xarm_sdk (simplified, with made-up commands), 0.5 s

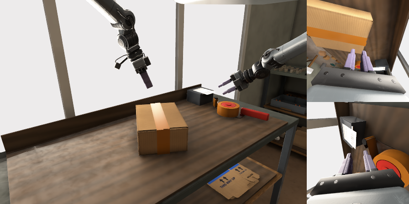R 570 -399 988, 64 51 -58, -43 -39 -82, 35. L 509 44 1081, -9 -37 -93, 98 -22 0, 20. Base. Camera -332 300 1325, 89 -29 -35, -32 -95 -3
right.set_servo_cartesian([569.7, -399.1, 988.2, -125.4, -1.5, -50.3])
right.set_gripper_position(319)
left.set_servo_cartesian([509.2, 44.5, 1081.0, -179.8, 22.2, 77.5])
left.set_gripper_position(181)
base.move(0.0, 0.0, 0.0)

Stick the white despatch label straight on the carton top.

right.set_servo_cartesian([592.6, -393.2, 990.1, -121.2, 8.2, -60.6])
base.move(0.1, 0.0, 0.0)
